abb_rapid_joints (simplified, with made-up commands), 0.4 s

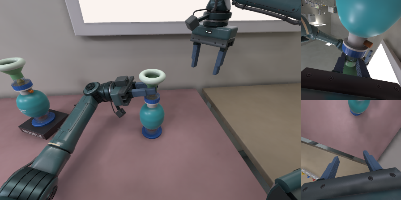R joints 130 52 -113 86 -67 102 98, 470 -324 248, 0 -1 -100, 92 40 -1, 68. L joints 53 -7 -32 57 123 -82 -75, 468 -147 202, -44 -87 20, 89 -45 0, 29. Torso joints 308. Base. Camera 112 -26 431, 77 -24 -59, -30 -95 0
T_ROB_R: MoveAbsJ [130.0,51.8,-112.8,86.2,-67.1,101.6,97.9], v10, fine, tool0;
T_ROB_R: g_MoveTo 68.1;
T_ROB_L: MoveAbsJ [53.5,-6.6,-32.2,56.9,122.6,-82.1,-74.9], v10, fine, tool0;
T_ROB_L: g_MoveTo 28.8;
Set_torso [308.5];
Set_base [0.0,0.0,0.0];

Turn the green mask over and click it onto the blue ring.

T_ROB_R: MoveAbsJ [129.9,51.7,-112.9,86.0,-67.1,101.6,97.8], v10, fine, tool0;
T_ROB_L: MoveAbsJ [53.5,-6.6,-32.3,56.4,122.3,-82.5,-75.4], v10, fine, tool0;
T_ROB_L: g_MoveTo 0.0;
